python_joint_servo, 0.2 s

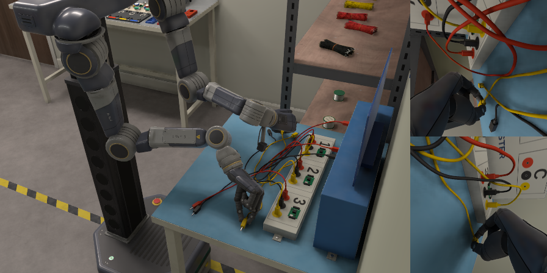R joints -23 15 8 81 -46 -62 3, 550 -222 20, 9 -66 -75, 99 12 1, 0, tips 15 37 124, 16 57 126, 7 44 64, -10 40 58, -21 40 52. L joints -22 27 -2 66 -53 -92 32, 512 208 26, -28 61 -74, -91 -42 0, 0, tips 15 -37 123, 17 -58 125, 7 -45 63, -10 -43 56, -22 -42 51. Torso joints 613. Base. Camera 850 -964 896, -39 70 -59, 89 45 -5
right.servo_j([-0.397, 0.254, 0.141, 1.412, -0.798, -1.077, 0.060])
right.gripper.move(0.000)
right.move_thumb(0.015, 0.037, 0.124)
right.move_index(0.016, 0.057, 0.126)
right.move_middle(0.007, 0.044, 0.064)
right.move_ring(-0.010, 0.040, 0.058)
right.move_little(-0.021, 0.040, 0.052)
left.servo_j([-0.389, 0.463, -0.037, 1.157, -0.924, -1.610, 0.550])
left.gripper.move(0.000)
left.move_thumb(0.015, -0.037, 0.123)
left.move_index(0.017, -0.058, 0.125)
left.move_middle(0.007, -0.045, 0.063)
left.move_ring(-0.010, -0.043, 0.056)
left.move_little(-0.022, -0.042, 0.051)
torso.move(0.613)
base.move(0.000, 0.000, 0.000)

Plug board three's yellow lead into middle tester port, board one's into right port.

right.servo_j([-0.370, 0.217, 0.144, 1.506, -0.702, -1.015, -0.072])
right.move_thumb(0.016, 0.045, 0.122)
right.move_index(0.017, 0.048, 0.123)
right.move_middle(0.007, 0.045, 0.063)
right.move_ring(-0.010, 0.041, 0.057)
right.move_little(-0.021, 0.041, 0.051)
left.servo_j([-0.387, 0.442, -0.067, 1.265, -0.915, -1.585, 0.395])
left.move_thumb(0.016, -0.042, 0.121)
left.move_index(0.016, -0.052, 0.123)
left.move_middle(0.007, -0.045, 0.062)
left.move_ring(-0.011, -0.043, 0.056)
left.move_little(-0.021, -0.042, 0.051)
